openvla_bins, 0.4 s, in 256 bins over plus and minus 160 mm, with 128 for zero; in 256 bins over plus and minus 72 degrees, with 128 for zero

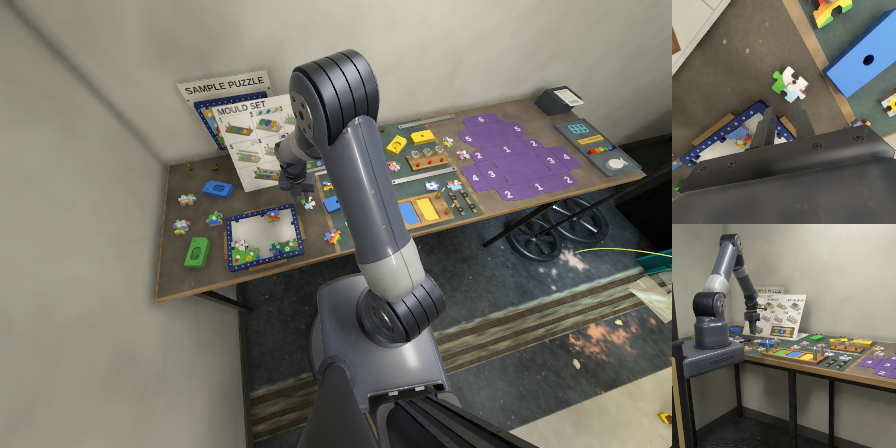R -123 -90 804, 0 47 88, 100 6 -4, 26. Base. Camera 732, 0 -47 -89

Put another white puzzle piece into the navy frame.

140 121 136 128 131 136 61 128 128 128
